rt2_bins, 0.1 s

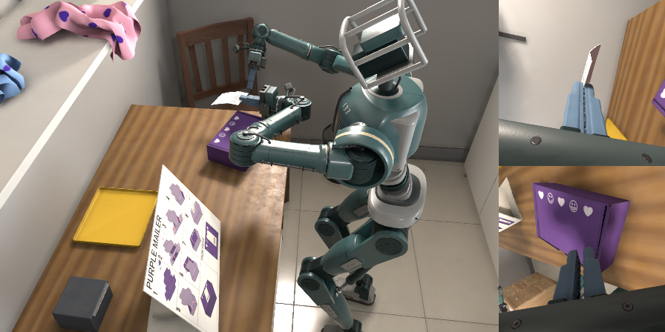R 536 -234 998, -2 67 -74, 24 -72 -66, 6. L 477 -18 1090, 99 -9 -9, -9 1 -100, 0. Base. Camera -23 1214 2009, 27 -68 -68, -94 -35 -2

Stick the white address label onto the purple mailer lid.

0 126 131 126 117 109 158 241 126 120 114 128 127 128 254 128 128 128
